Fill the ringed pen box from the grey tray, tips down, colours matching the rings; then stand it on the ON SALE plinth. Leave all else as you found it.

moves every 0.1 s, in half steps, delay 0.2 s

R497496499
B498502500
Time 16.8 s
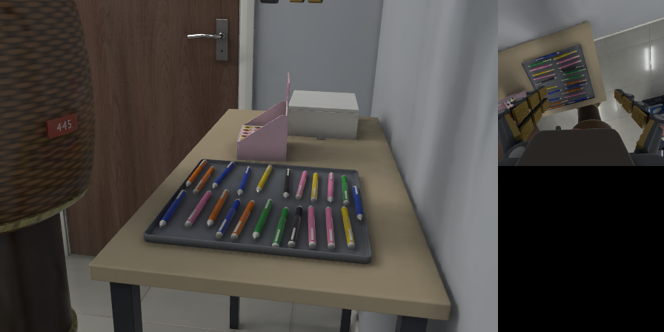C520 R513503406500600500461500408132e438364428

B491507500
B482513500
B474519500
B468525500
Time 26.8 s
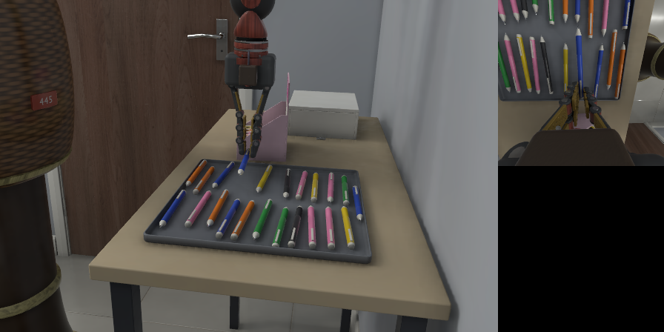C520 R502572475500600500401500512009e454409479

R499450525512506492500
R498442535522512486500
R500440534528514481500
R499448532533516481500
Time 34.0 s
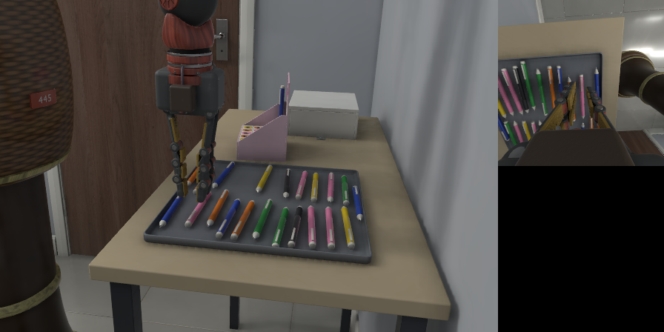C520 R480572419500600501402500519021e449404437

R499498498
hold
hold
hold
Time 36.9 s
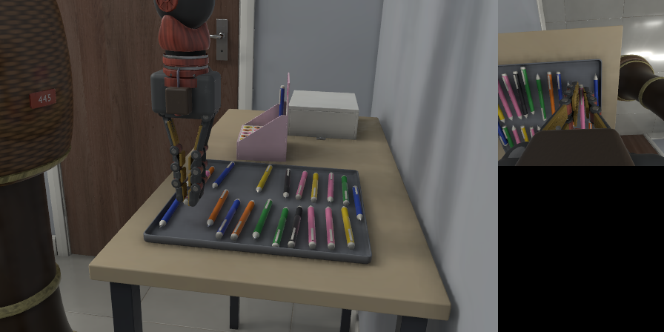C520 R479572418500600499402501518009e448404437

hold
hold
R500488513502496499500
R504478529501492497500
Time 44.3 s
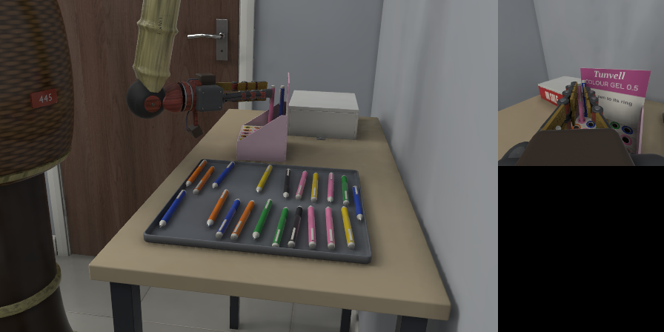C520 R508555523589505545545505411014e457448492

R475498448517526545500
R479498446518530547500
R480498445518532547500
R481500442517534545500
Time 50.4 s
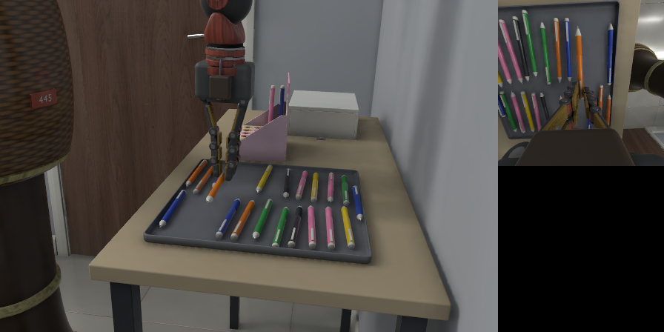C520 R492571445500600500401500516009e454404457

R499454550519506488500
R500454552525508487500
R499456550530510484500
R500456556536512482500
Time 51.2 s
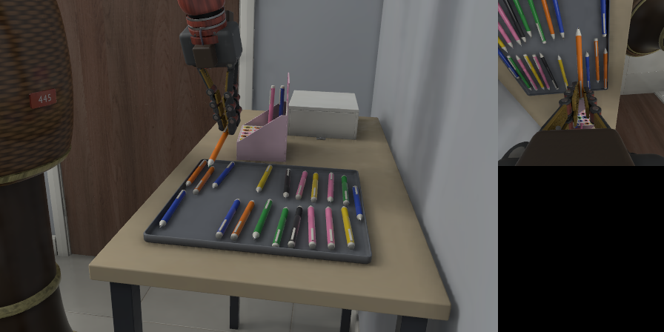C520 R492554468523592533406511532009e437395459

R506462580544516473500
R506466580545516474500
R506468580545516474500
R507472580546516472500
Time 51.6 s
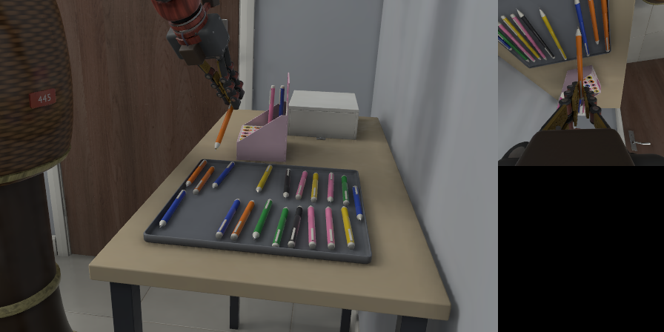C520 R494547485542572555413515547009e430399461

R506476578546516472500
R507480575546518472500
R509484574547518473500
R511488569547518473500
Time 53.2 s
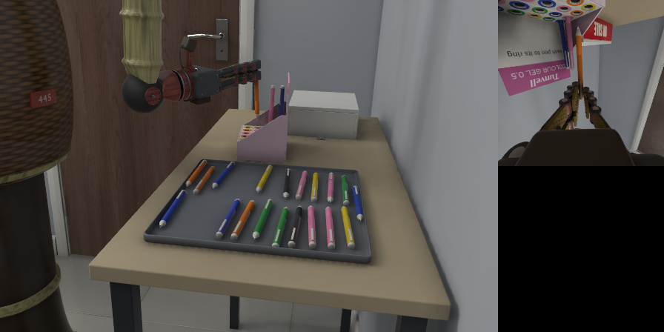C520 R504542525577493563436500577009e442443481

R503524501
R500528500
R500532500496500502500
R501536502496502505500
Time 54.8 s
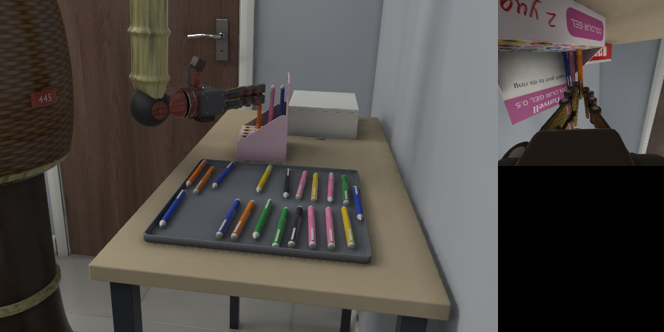C520 R506556527577502563437500577012e444451483

R496496497
R489496488498498501500
R481494476493498504500
R481494463481492512500
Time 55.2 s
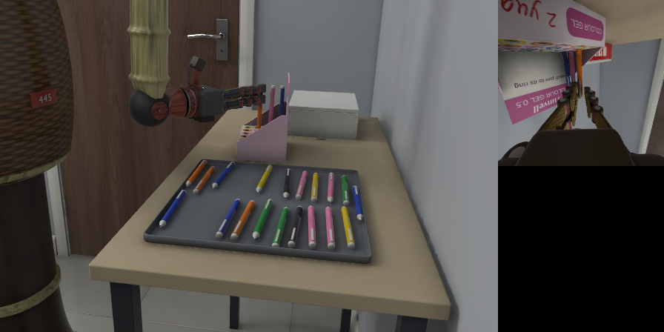C520 R506556526577502564436500577014e444450482

R483494455467486519500
R489494449457482525500
R493496447454482528500
R501498445454482528500
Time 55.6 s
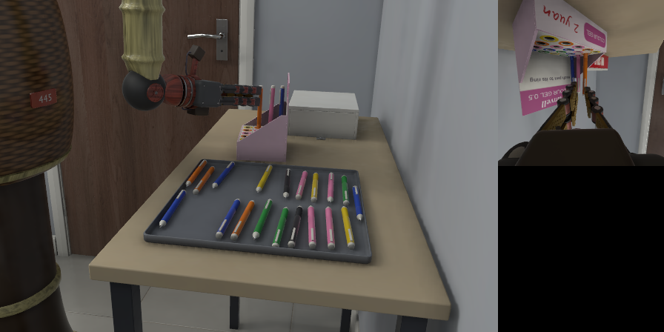C520 R502556517570525567430508571014e442435473

R504502442454482528500
R506504438452480529500
R509506435453480531500
R512508435453482531500
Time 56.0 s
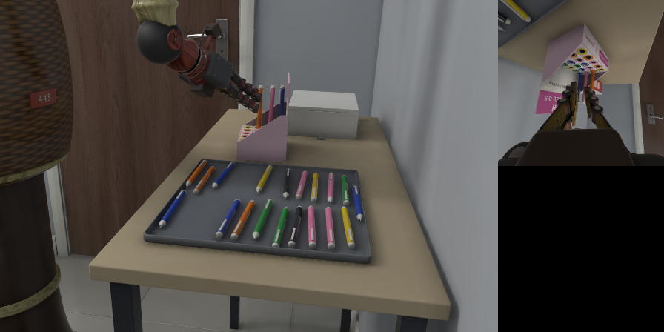C520 R503557505553559561419513557014e439415469

R513512435452482529500
R514512436453482527500
R516514440455484526507
R515514447459486526500
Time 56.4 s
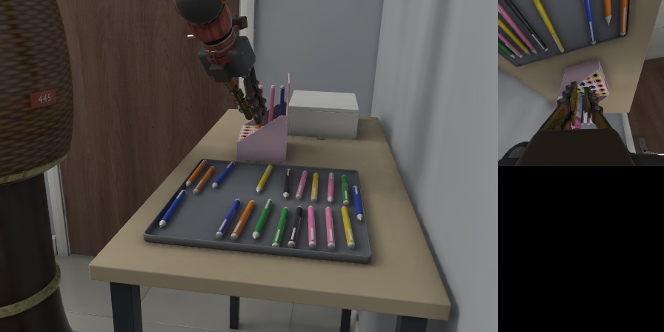C520 R505560491531585542410512542014e444404470

R513514455464488521500
R511514460469488518500
R508512464471488517500
R508514464473490517500
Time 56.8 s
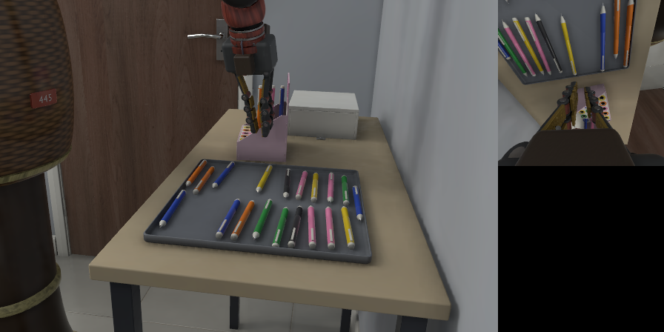C520 R509563481513597520405506530018e456400473

R508518464472490515500
R508520464477492512500
R508516469486496507500
R504510478493498504500
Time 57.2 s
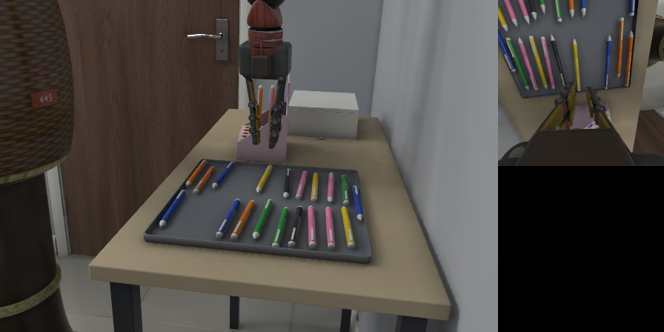C520 R511568474501600503403501523021e463404476

hold
hold
hold
R497498499
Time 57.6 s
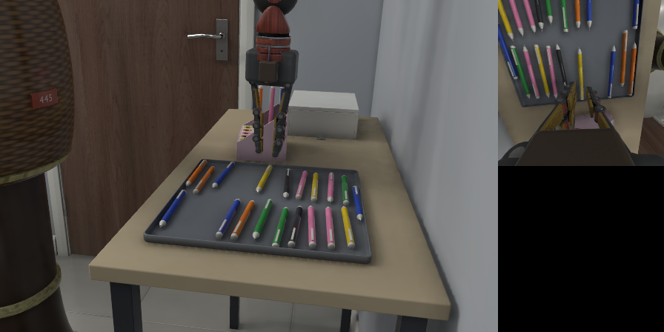C520 R512569471500600500402499522021e464406476

hold
hold
hold
R501510511499500498500
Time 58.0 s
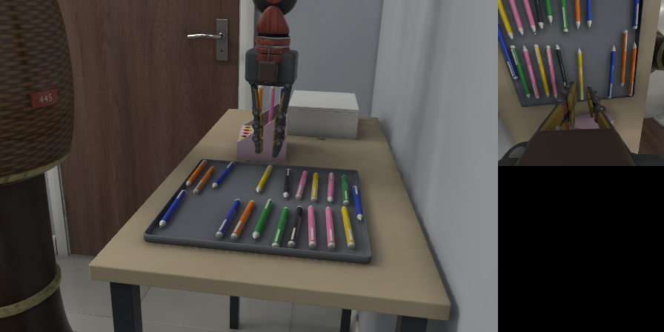C520 R512569471500600500402500522021e465406476

R503526523
R501534529
R504532525499498498500
R501528515
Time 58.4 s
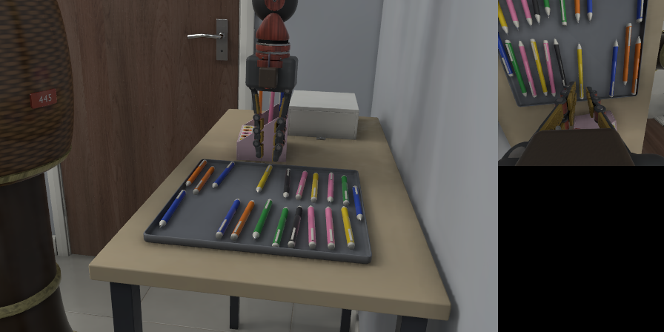C520 R513575475500600500402500522021e467411479

R497522504
R496518497
R498512496
R497506499
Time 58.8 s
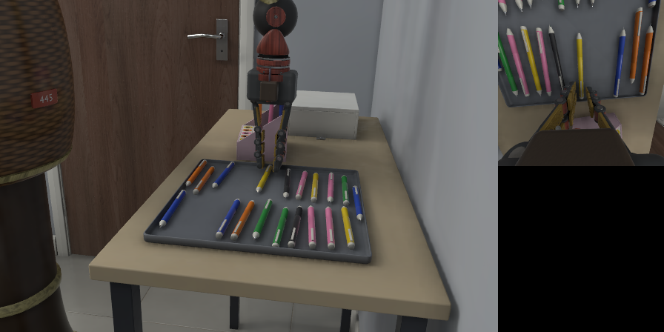C520 R513580477500600499402501521021e469415480

hold
hold
R497496499500500500479
hold
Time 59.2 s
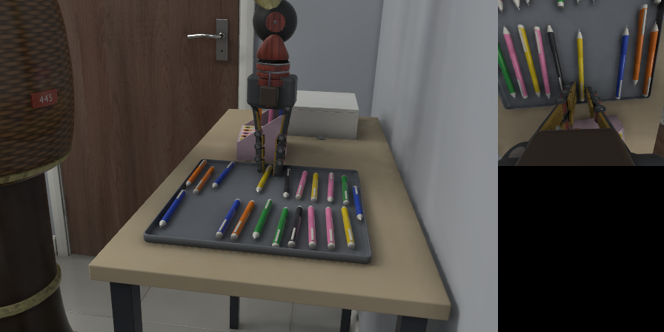C520 R513582477501600499402501521021e469417480

hold
hold
hold
hold
hold
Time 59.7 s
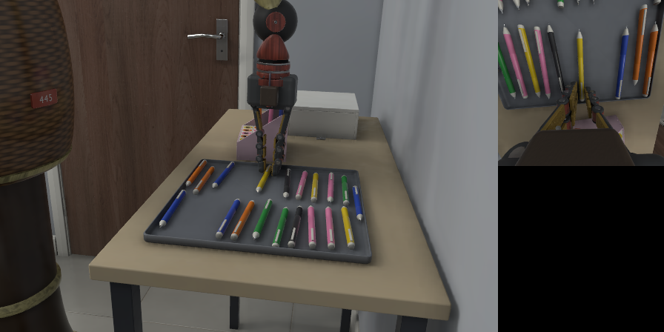C520 R513582477500600499402501521010e469417480

hold
R497494499
R497482499
R497466499
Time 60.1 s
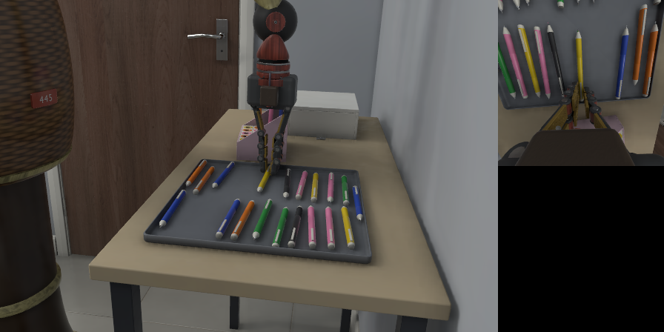C520 R513582477500600499402501521009e469416480

R497450499
R497446499
R497464499
hold
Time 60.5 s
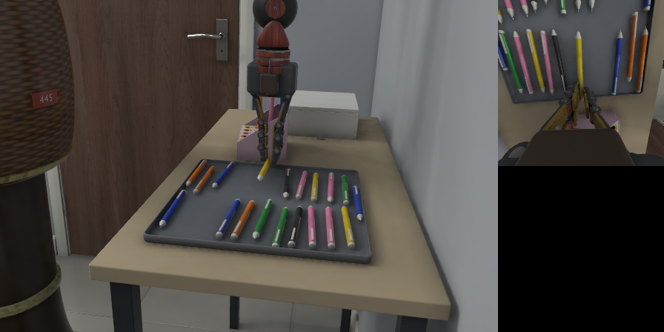C520 R513573477501600499402501521009e466409480

hold
hold
hold
hold
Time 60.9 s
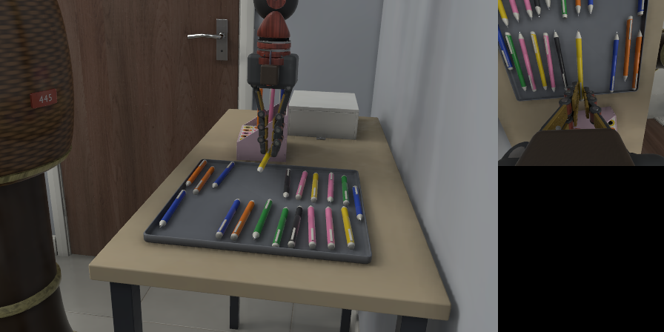C520 R513572477500600499402500521009e466408480

R490484507504502498500
R486474516507502496500
R482464525514504493500
R477464530521506489500
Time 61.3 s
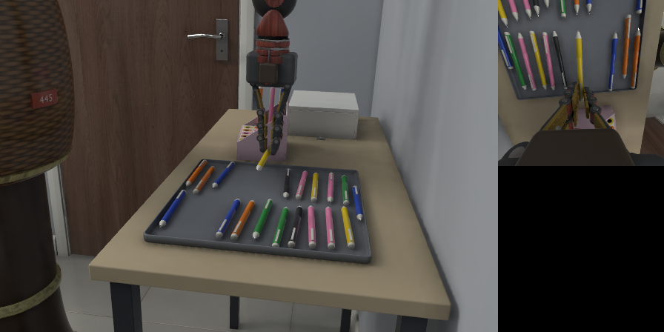C520 R512569479502600502402502522009e464406480

R480466526524508485500
R482472523524508485500
R482472523527510486500
R480470526530510484500
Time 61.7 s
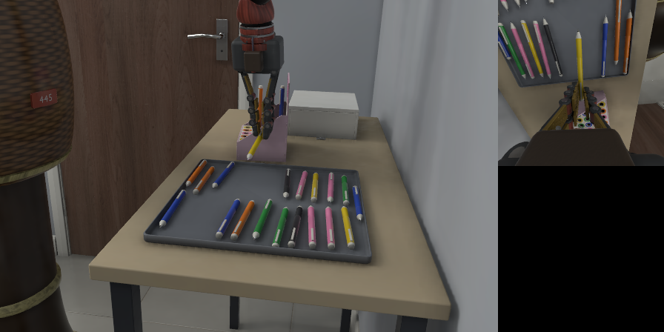C520 R508563485511598516404507527009e458399477

R477466534535512480500
R473464539539514475500
R471462544543514473500
R470462547546516472500
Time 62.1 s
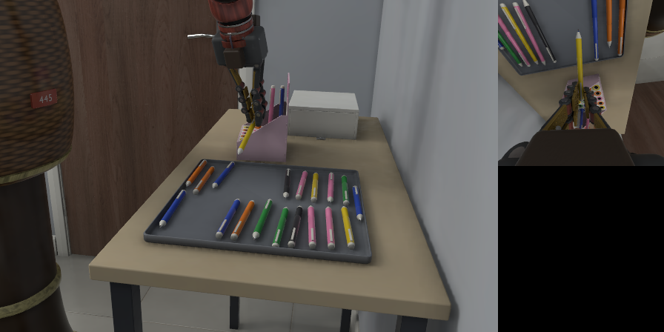C520 R504557491526589536408511538009e445398473

R474464550546516472500e474530475
R476466549546516472500
R477470548546516472500
R479472547547516469500
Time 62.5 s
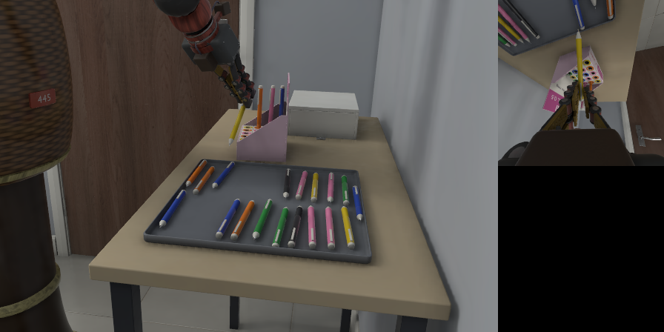C520 R498550502547567557416514552009e438403469

R481474546547516469500
R483476545548516471500
R487480545548516471500
R491484543546516472500
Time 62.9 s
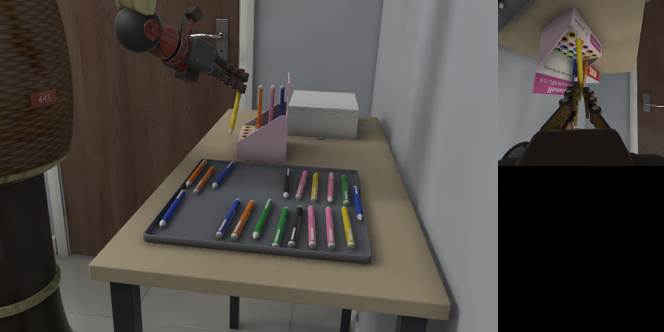C520 R495545512565535568426511566009e439418468

R497488542544516473500
R501490538541516474500
R505498531529510483500
R508504525513504491500
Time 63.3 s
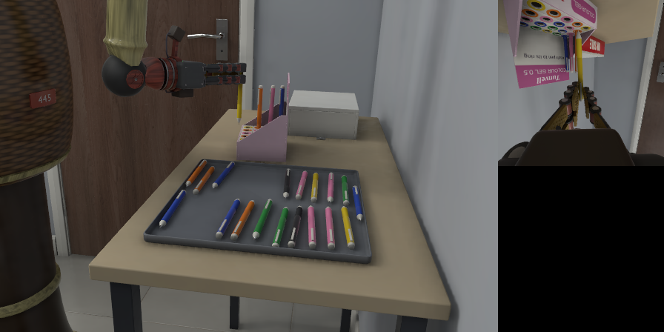C520 R495543521576500565435502576009e444439476

R506504515505502497500
R500500504
hold
hold
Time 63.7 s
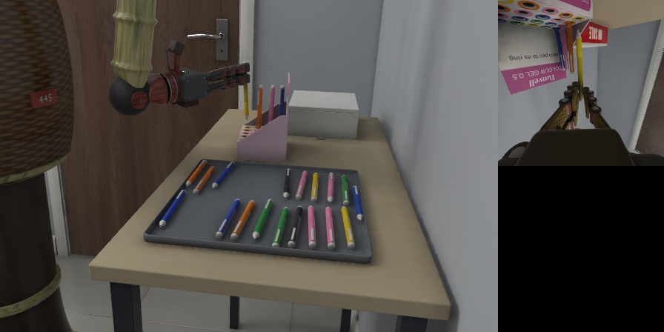C520 R497544525577493563437500578009e445445481

hold
R502504504499500498500
R505514506497500499500
R503520505
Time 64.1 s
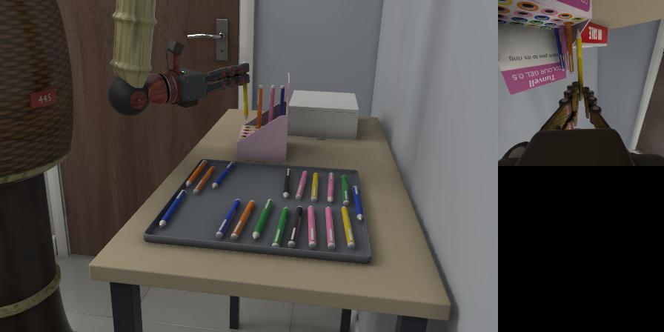C520 R497545525577493563437500578009e445446481

R501524502
R498532501498500501500
R501536502497500504500
R505532504493500508500e492512506
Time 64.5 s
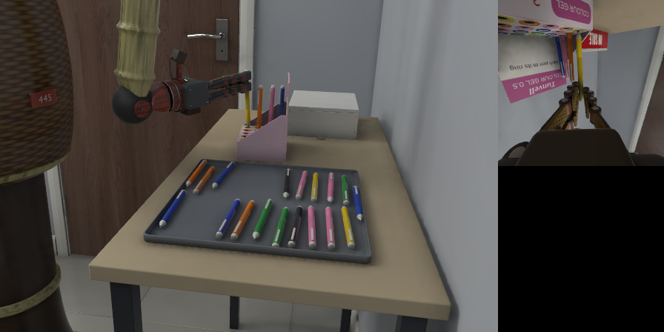C520 R498551526577494563437501577009e446451482

R508524507489500510500
R503512505493500508500
hold
hold
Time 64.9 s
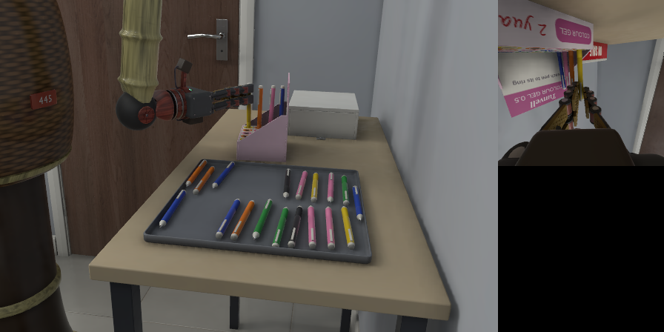C520 R500557527577501563437501577009e445452483

hold
hold
R497496499500500500510
R497496499500500500505
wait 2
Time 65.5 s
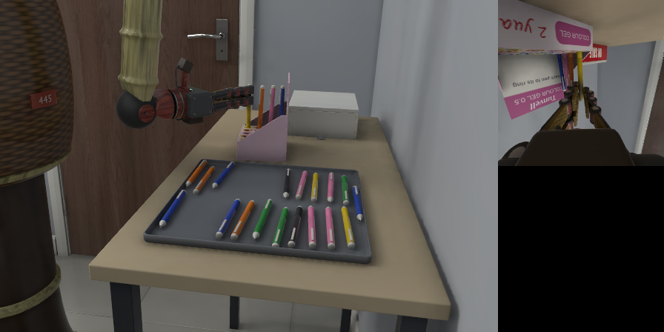C520 R500557527577502563437501577009e445452483

hold
hold
R496496497
R489496488498500501500
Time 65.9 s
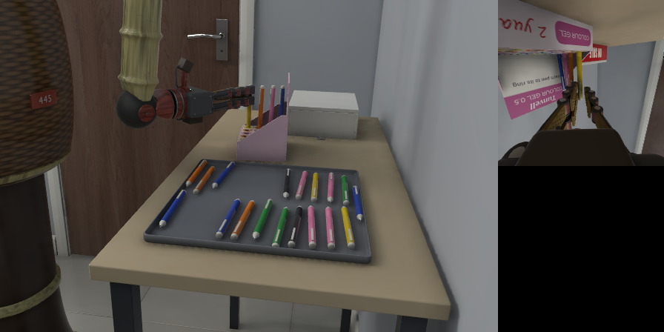C520 R500557527577502563437501577014e445452483

R482496473495498503500
R482494453482494509500
R487492437469488518500
R493490425463484524500
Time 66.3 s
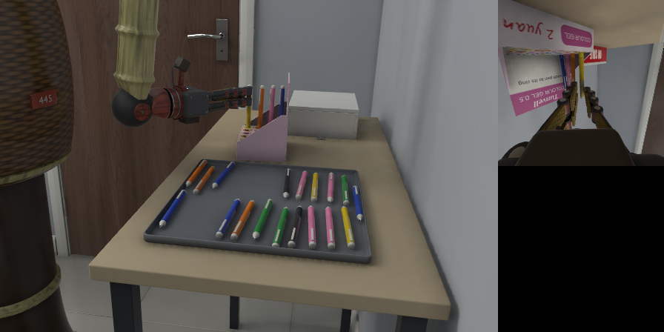C520 R497557522576508564435503576014e444447477

R495494421459482526500
R500498417457482527500
R504500412457482527500
R508502408457484527500
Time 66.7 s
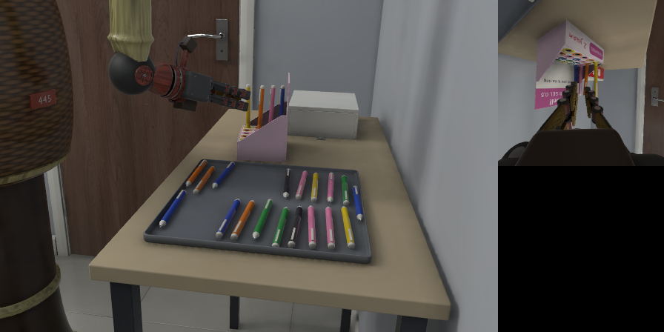C520 R496557505564539566426511566014e440426463

R511504404459484526500
R513504403458484524500
R514506401458484524500
R516506401461484525500
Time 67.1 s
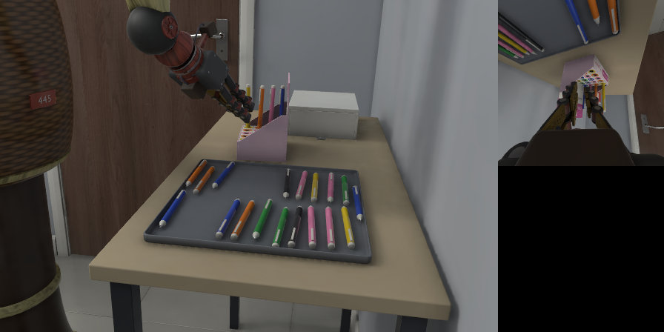C520 R499558485548567557416514553014e438411457

R516508401461486525503
R517510403461486525500
R517512406462486522500
R517514410464486521500
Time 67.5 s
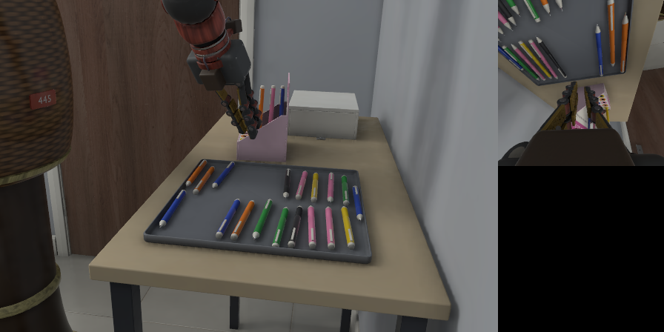C520 R502560465529587539409512540015e443404454

R517514415464488521500
R517514419465488520500
R516516422467488519500
R516518422469488518500
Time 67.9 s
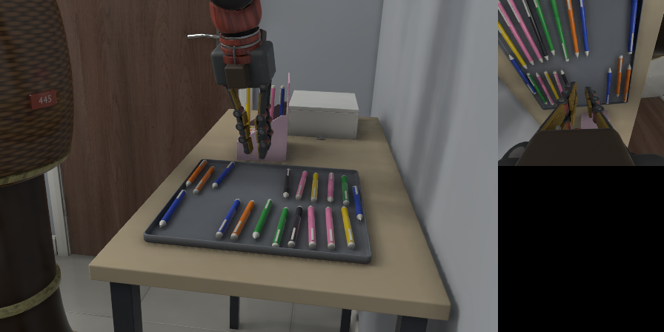C520 R506564446512597519404506529017e452403452

R514518423472490515500
R510516436480494510500
R507510456
R501504477
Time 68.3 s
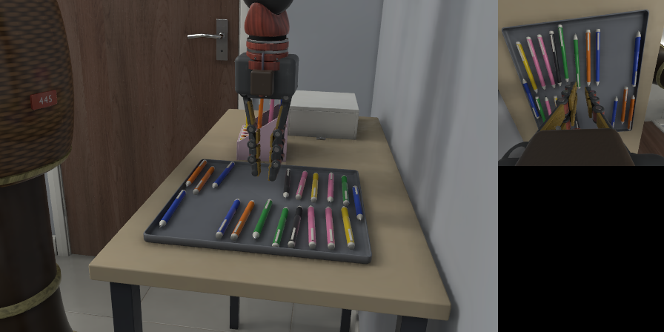C520 R510568431501600502402500521017e457409450

R500498491497500499500
R497498499
hold
hold
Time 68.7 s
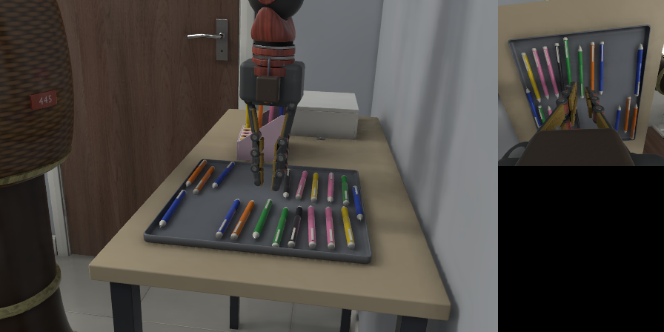C520 R510569428500600500402500521017e458410449

hold
R500514509
R502528521
R501536529498498501500
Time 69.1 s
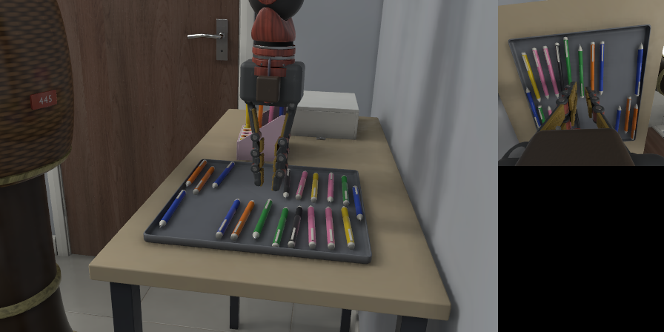C520 R511570429500600500402500521017e458411449

R504532525
R499530516
R497524504
R496518497
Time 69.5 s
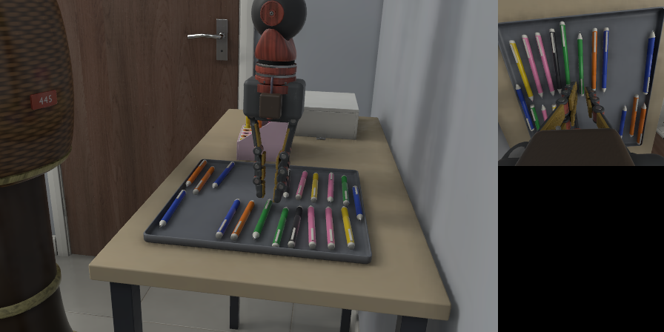C520 R512578434500600499402500520017e462417452

R496514497
hold
hold
R498496501500500500483
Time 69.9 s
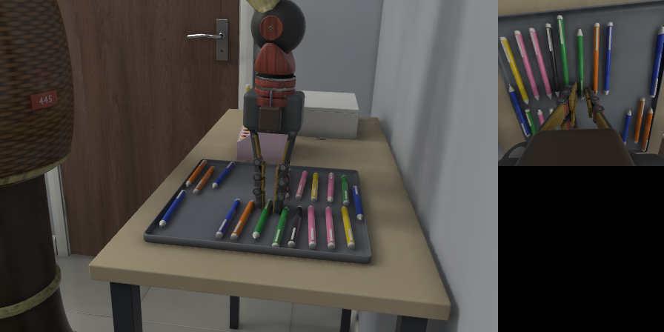C520 R511582434500600499402500520017e463421452

hold
hold
hold
hold
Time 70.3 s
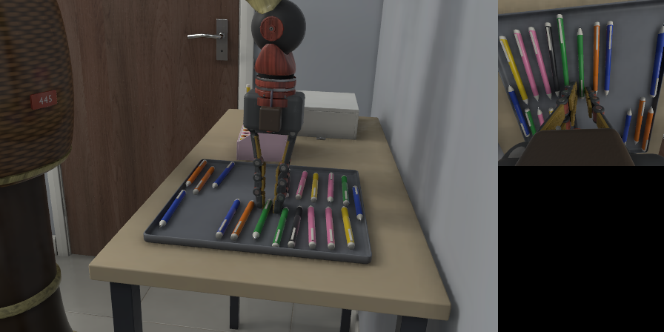C520 R512582434500600499402500520017e463421452

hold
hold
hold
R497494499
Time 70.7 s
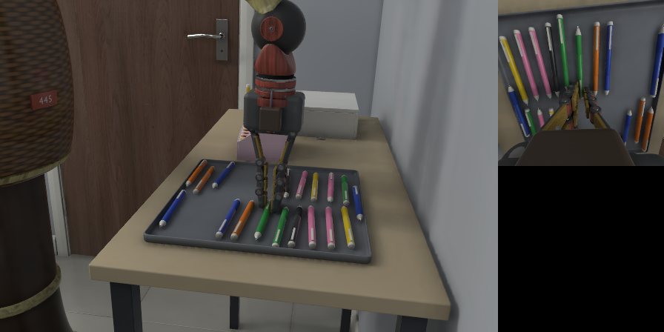C520 R511582434500600499402500520009e463421452

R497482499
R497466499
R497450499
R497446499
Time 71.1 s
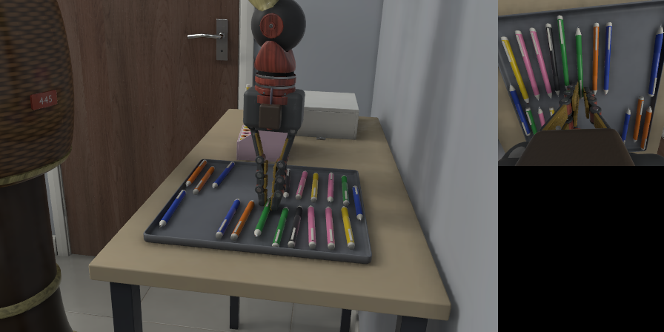C520 R512579434500600499402500520009e462418452

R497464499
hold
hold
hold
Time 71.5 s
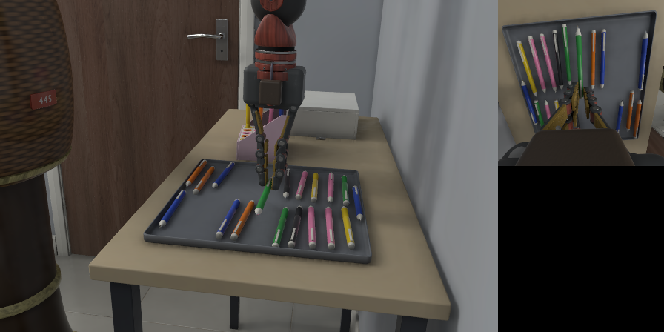C520 R511572434500600499402500520010e460412453

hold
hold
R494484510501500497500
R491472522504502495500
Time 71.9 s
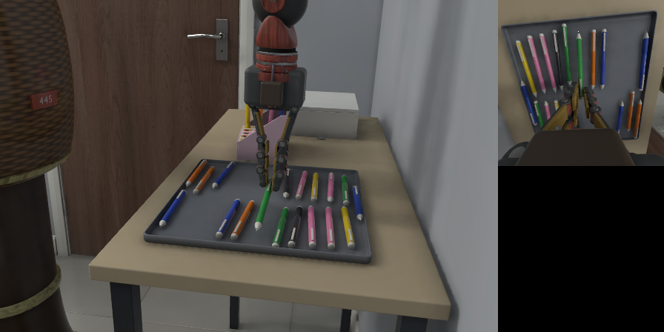C520 R511572434500600499402500520009e460412453

R489456540512506492500
R485446553520510487500
R482446557525512483500
R483452554530514480500
